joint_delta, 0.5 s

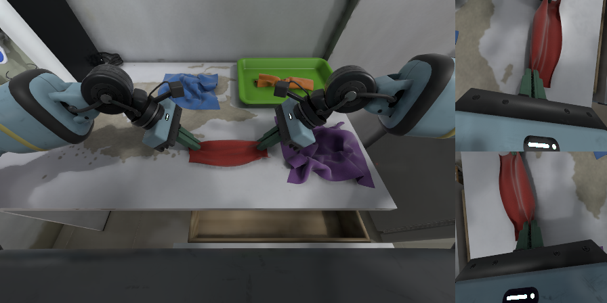R joints 130 48 -100 115 -73 50 -32, 482 -91 144, -1 59 -81, 100 1 -1, 4. L joints 110 47 -75 115 -84 65 -26, 481 86 145, -1 -58 -81, -100 0 1, 3. Torso joints 239. Base. Head 0 57. Camera 234 0 496, 54 0 -84, 0 -100 0

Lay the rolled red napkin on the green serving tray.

R518502509508501514520501 L515501512506510513510501 E499499
